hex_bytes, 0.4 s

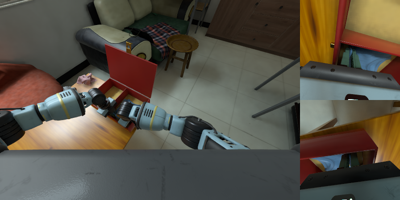R -143 631 233, -15 98 13, -49 4 -87, 7. L -244 633 280, 15 99 -3, 49 -4 87, 7. Base. Head 0 58. Camera 1218, 0 85 53, 100 0 0

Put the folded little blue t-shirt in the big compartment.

8038327FF7E0812840F518077EC80B84A81582FF17800800800800800
